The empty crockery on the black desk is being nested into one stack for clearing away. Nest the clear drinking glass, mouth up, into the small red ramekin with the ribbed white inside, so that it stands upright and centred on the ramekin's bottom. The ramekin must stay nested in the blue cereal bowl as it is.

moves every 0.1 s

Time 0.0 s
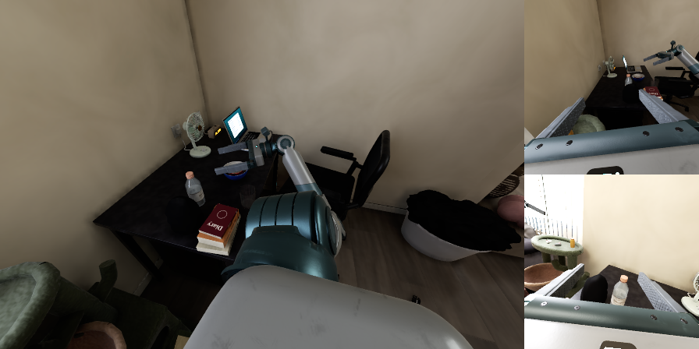C538 R457594393403519488487498599128e560632345 L372574259505525597600498496128e403621151

R501499499500500500482 L501499499
R502502500500500498500
R505507501500501496500
R508514503500502492500
R510519505500503489500
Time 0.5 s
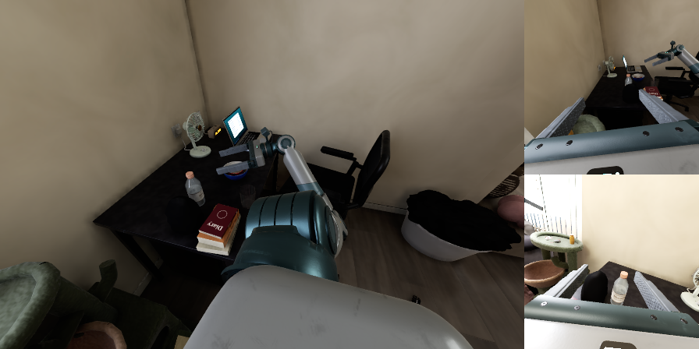C538 R458599393403524492491499600110e560633341 L368576261508525596600498493128e396623151

R512522506500504485500
R513524507499505481500
R515525507499506479500
R515525507499506478500
R515524507500506478500
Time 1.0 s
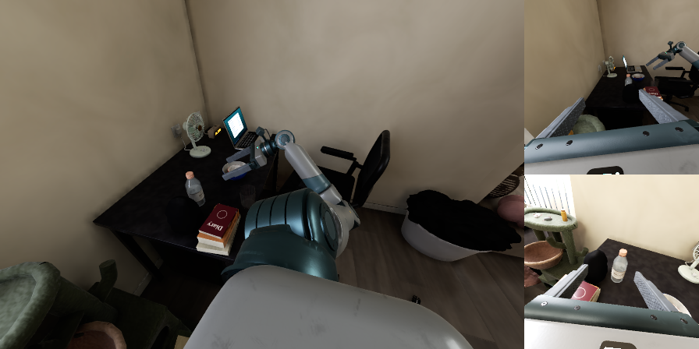C539 R462608396412547496496502600110e569624347 L370576260506525597600498494128e399623151

R515523507499505478500
R515523507499505478500
R515522506499505478500
R515522506500506478500
R515522506500506478500
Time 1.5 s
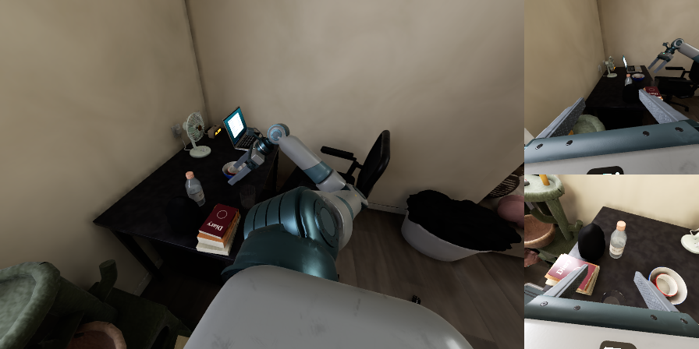C539 R468618400430572501504503600110e574611354 L370576260506525597600498494128e400623151

R516523506499506478500
R516523506499506478500
R516524505499505479500
R515523505500504481500
R514523504500504485500e493489512
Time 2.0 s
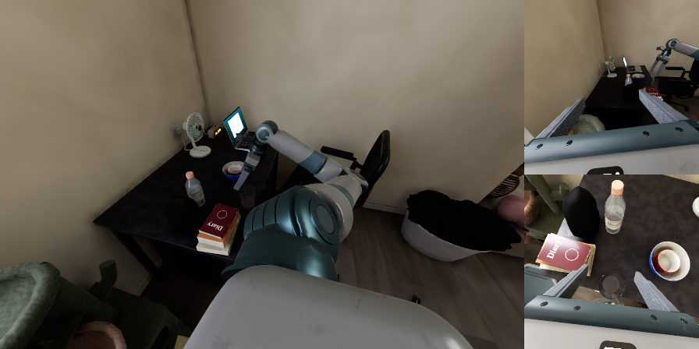C538 R476630402458590506515501599110e574601359 L368576261508525596600498493128e396623151

R511522504500503488500e490502507 L501499498
R509520502500502492500e490510502
R506516502
R504511500
hold
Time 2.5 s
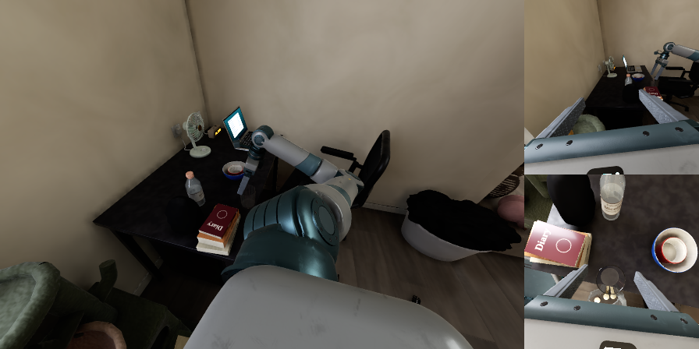C538 R479637403466594506518500598110e571602360 L368576261508525596600498493128e396623151

R501501499500500500500
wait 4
R501498499
R501497498
hold
R501497498
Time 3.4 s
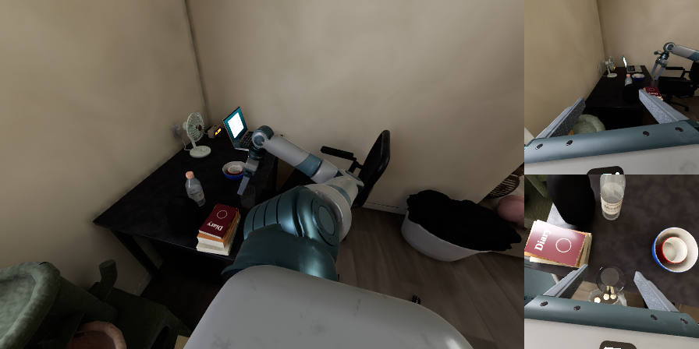C538 R479637403466594506518500598110e571603360 L368576261508525596600498493128e396623151

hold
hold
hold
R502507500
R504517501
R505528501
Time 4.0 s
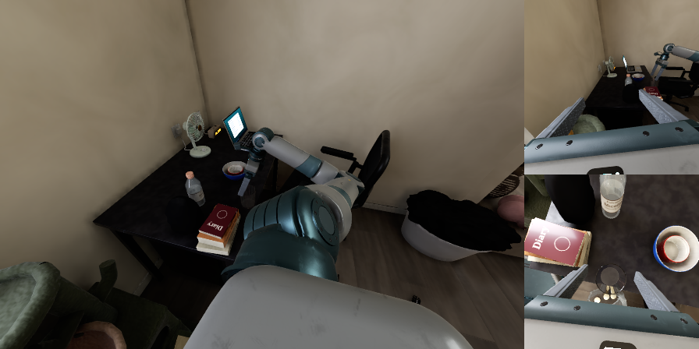C538 R479639403466594506518500598110e572603359 L368576261508525596600498493128e396623151

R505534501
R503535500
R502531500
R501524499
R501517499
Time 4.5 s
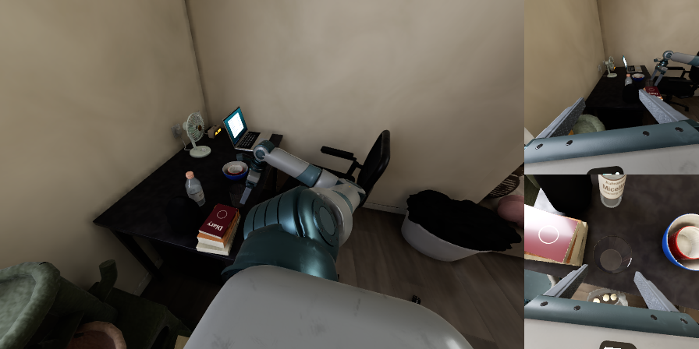C538 R480654403466594506518500598110e573608355 L368576261508525596600498493128e395623151

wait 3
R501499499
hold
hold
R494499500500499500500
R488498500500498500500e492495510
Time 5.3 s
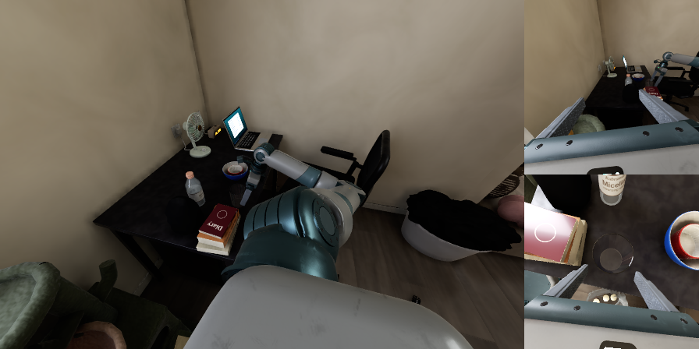C539 R479655404466594505516500599110e573609357 L370576260506525597600498494128e400623151

R480498501500497501500e487494515
R476498501500497501500
R476499502500497501500
R479499502
R484499501
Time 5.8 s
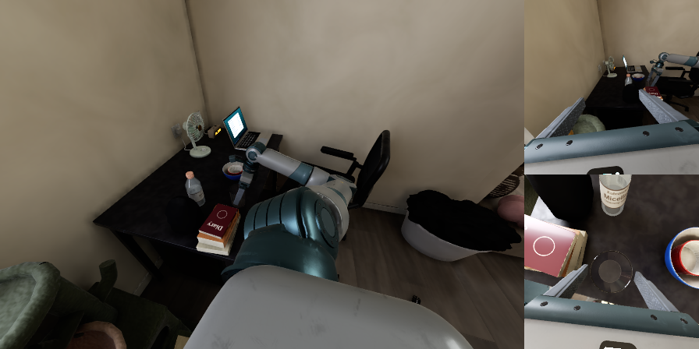C538 R471656404466594504513500599110e567607360 L368576261508525596600498493128e396623151

R489498500
R494498499
hold
hold
hold
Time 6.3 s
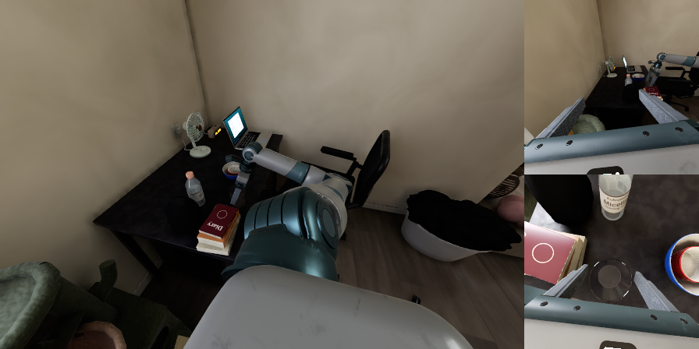C538 R468656405465594504513500599110e565607362 L368576261508525596600498493128e396623151

R500499500501500500493
hold
R500499499500500500493
hold
R501498499500500500493
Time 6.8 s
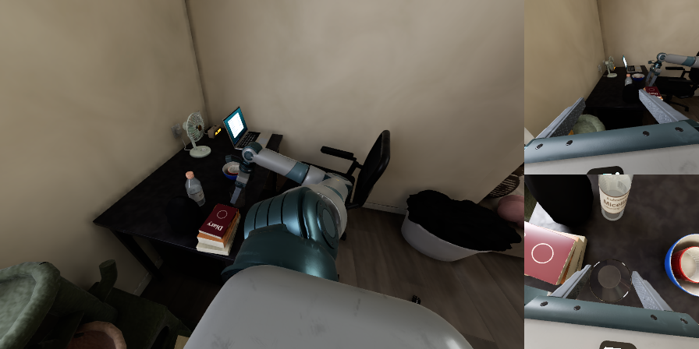C538 R468656405465594504513500599089e565607362 L368576261508525596600498493128e396623151

hold
R501498499500500500493
hold
R501499499500500500493
hold
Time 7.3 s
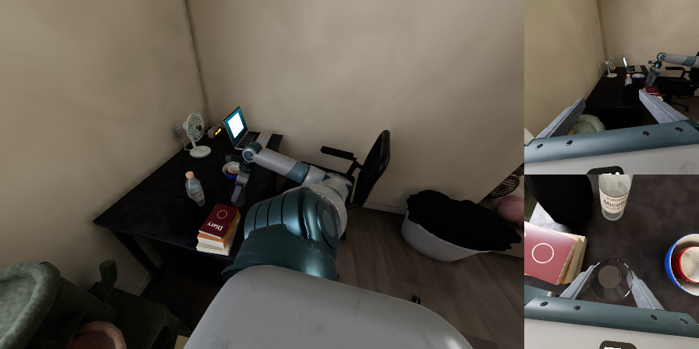C538 R468655405466594504513500599078e565607362 L368576261508525596600498493128e396623151

R500499499500500500493
hold
R500495500
R500490500500500501504
R500480501
R500470502
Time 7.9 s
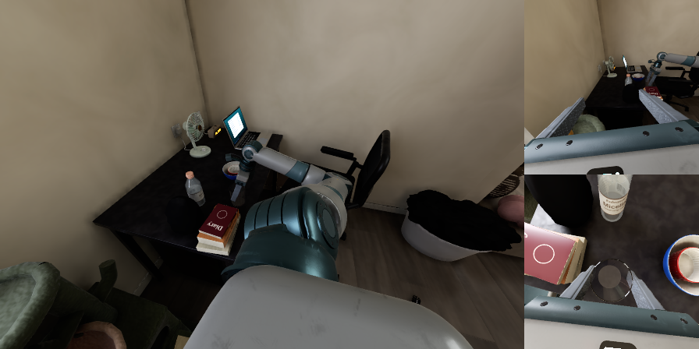C538 R468653405465594504513500599078e565607362 L368576261508525596600498493128e396623151

R500459505500501500500
R499450510500502500500e492478518
R497445519500503500500
R495445529501504500500
R493451540501505500500
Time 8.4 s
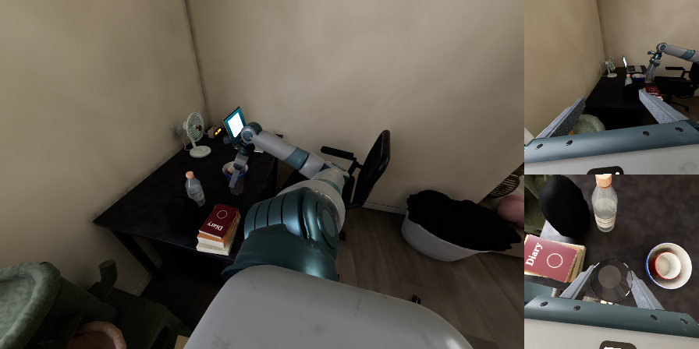C538 R467634411465594505516500599078e561599369 L368576261508525596600498493128e396623151

R492461551501506500500
R491473558500506500500
R490484562500507500500e474464525
R490492562501506500500
R491498560502506500500
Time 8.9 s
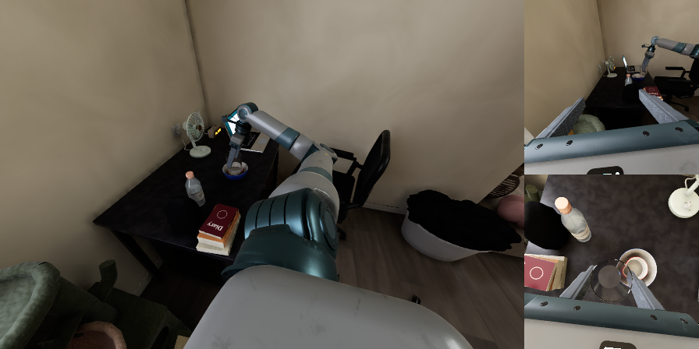C538 R463624434466594507524501597078e551585380 L368576261508525596600498493128e396623151

R492502554
R493506548501503500500
R494511541501502500500
R496515533
R498518523
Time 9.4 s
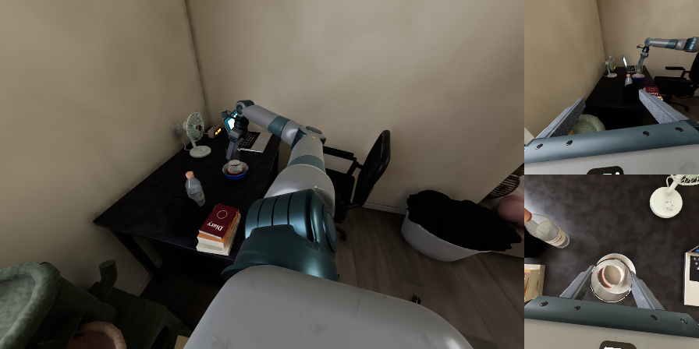C538 R460628454466594509528501596078e541573386 L368576260508525596600498493128e396623151

R500519514
R501517506
R501513502
R501508499
hold
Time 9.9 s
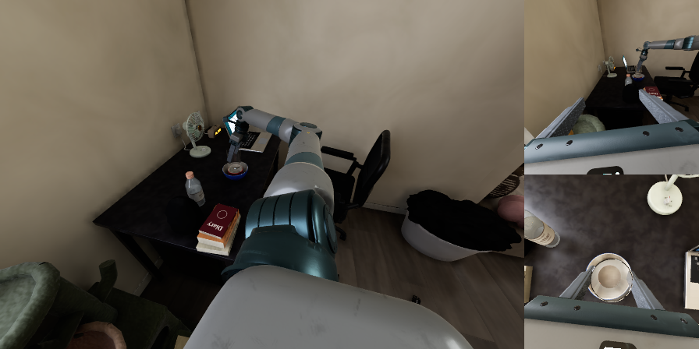C538 R460635458466594510529500596078e539571387 L368576260508525596600498493128e396623151

hold
hold
hold
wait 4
R501504497
R502510497e499497501
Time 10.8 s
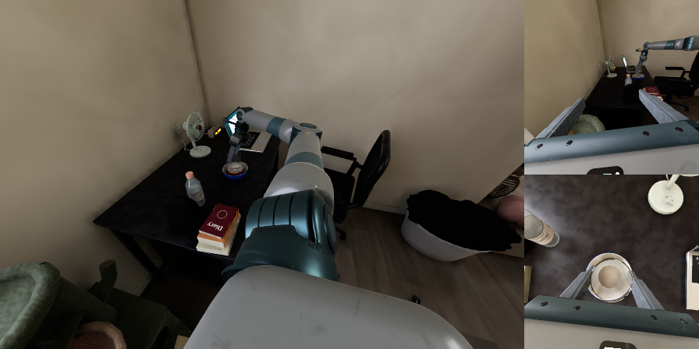C538 R460636458466594510528500596078e539571387 L368576260508525596600498493128e396623151

R502517497
R502518498
R501518498
R501516499
R501514499
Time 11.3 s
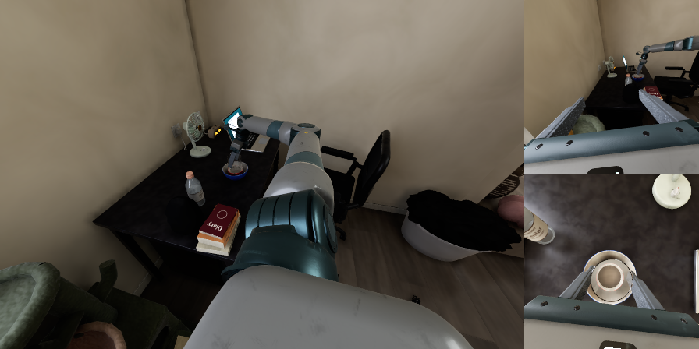C538 R460645458466594510528500596078e539571387 L368576260508525596600498493128e396623151

R501512499
R502510498
R502508498
R501505498
R501502498
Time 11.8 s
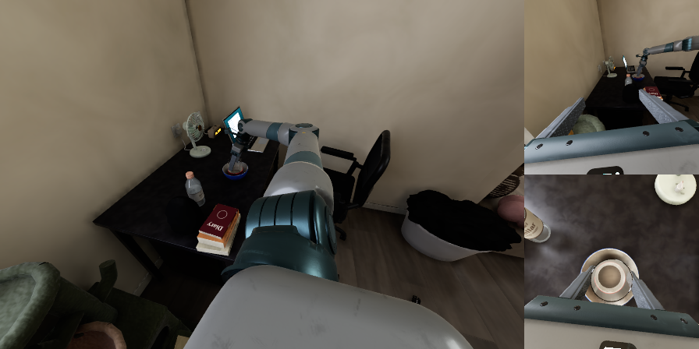C538 R460649458466594510529500596078e538571387 L368576260508525596600498493128e396623151

R501500498
hold
hold
hold
R502499498500500500532
hold
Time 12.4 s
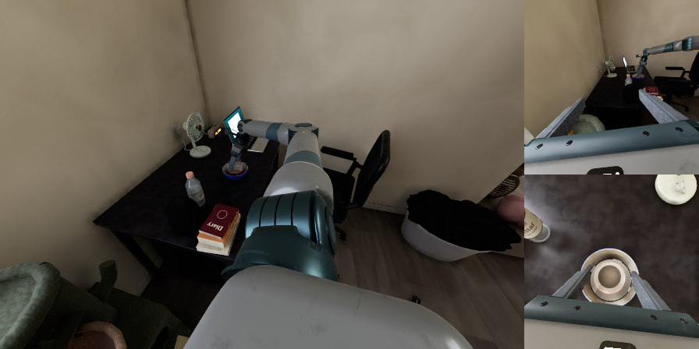C538 R460650458466594510528500596107e537571388 L368576260508525596600498493128e396623151

hold
hold
R501497498
R502490497
R503480497
R507467495
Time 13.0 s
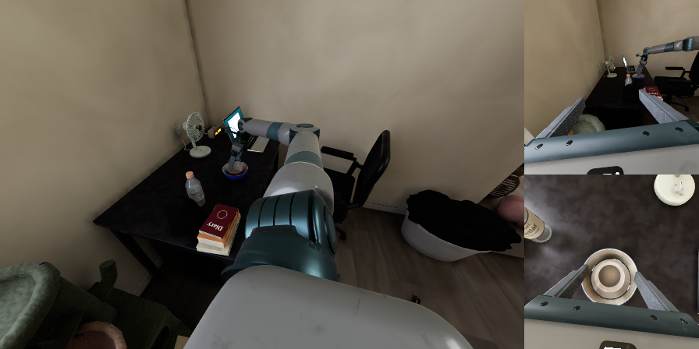C538 R460647458466594510528500596110e538571387 L368576260508525596600498493128e396623151

R511456494
R518447493501500502500
R524443492501500503500
R529447491501500504500
R529454491e518511491
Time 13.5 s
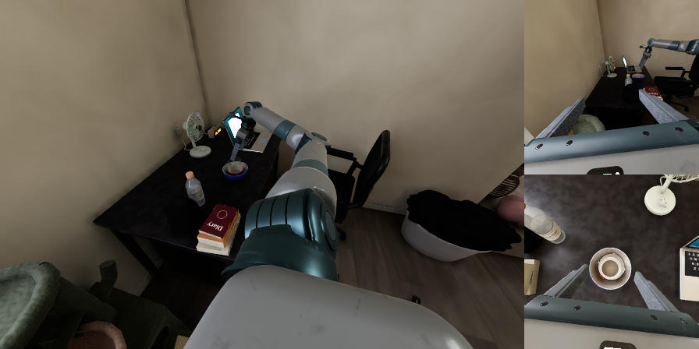C538 R468626455463592511529500596110e546578384 L368576260508525596600498492128e396623151

R524467492500500502500
R517477494
R510487496
R505493498500500500500
hold
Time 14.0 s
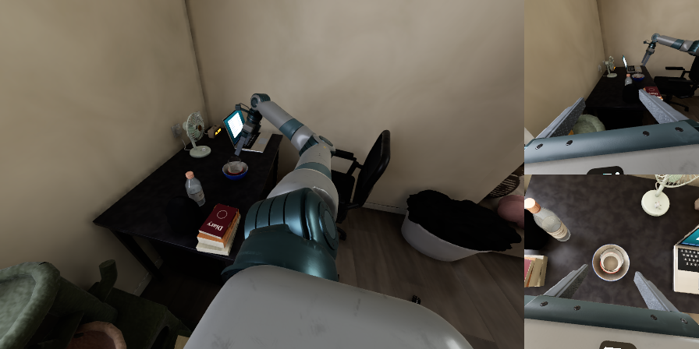C538 R474618454462592511529500596110e550581382 L368576260508525596600498493128e396623151

hold
hold
hold
hold
R499499499
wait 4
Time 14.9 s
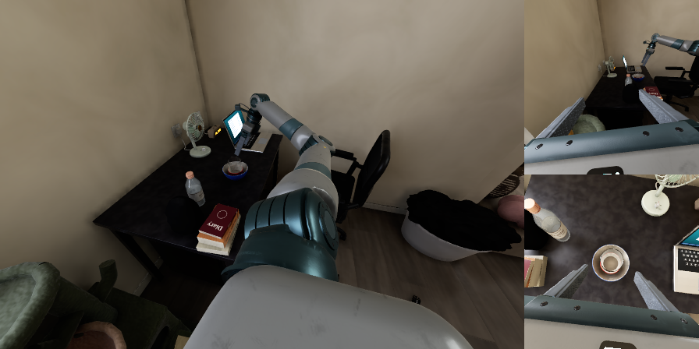C538 R474619454462592511529500596110e550580382 L368576260508525596600498493128e396623151

hold
hold
hold
hold
hold
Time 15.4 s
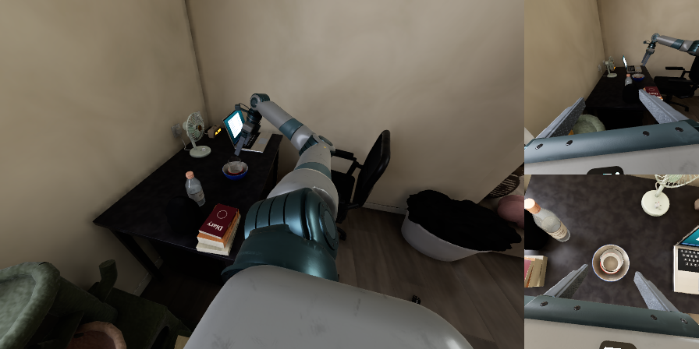C538 R474619454462592511529500596110e550580382 L368576260508525596600498493128e396623151

done
